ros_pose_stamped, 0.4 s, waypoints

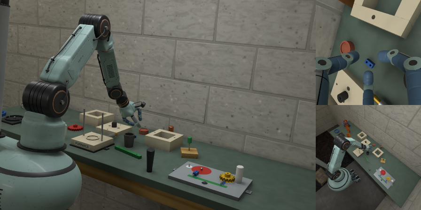R 607 35 110, 64 -14 -76, -75 13 -65, 36, tips 0 -26 147, 23 13 146, -22 13 147. Base. Camera -798 -892 606, 84 49 -23, 51 -86 7
pose: {position: {x: 0.6067, y: 0.0350, z: 0.1101}, orientation: {x: -0.603, y: 0.719, z: -0.273, w: 0.213}}
gripper: {position: 0.0356}
thumb: {thumb_x: 0.0000, thumb_y: -0.0256, thumb_z: 0.1467}
index: {index_x: 0.0226, index_y: 0.0127, index_z: 0.1465}
middle: {middle_x: -0.0224, middle_y: 0.0130, middle_z: 0.1467}
base: {forward: 0.0000, left: 0.0000, turn_left: 0.000}

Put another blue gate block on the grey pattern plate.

pose: {position: {x: 0.6082, y: 0.0880, z: 0.0830}, orientation: {x: -0.620, y: 0.705, z: -0.260, w: 0.227}}
gripper: {position: 0.0360}
thumb: {thumb_x: 0.0000, thumb_y: -0.0260, thumb_z: 0.1467}
index: {index_x: 0.0226, index_y: 0.0126, index_z: 0.1472}
middle: {middle_x: -0.0228, middle_y: 0.0135, middle_z: 0.1476}
base: {forward: -0.0001, left: 0.0000, turn_left: 0.000}
